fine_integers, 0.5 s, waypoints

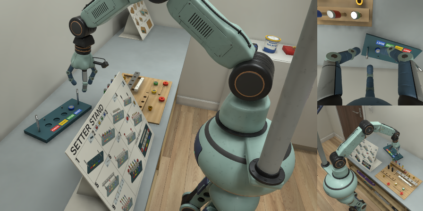R 601 -148 134, 8 -3 -100, 47 88 1, 55, tips 0 -35 147, 31 18 146, -31 17 146. Base. Camera 172 728 688, 10 -83 -56, -98 -18 10
60108,-14849,13390,7443,29638,-116,5465,0,-3516,14663,3075,1771,14636,-3074,1740,14630,0,0,0

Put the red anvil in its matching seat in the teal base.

54479,-28678,14845,-1820,31238,-54,5458,0,-3577,14658,3112,1772,14634,-3086,1740,14623,8,2,0
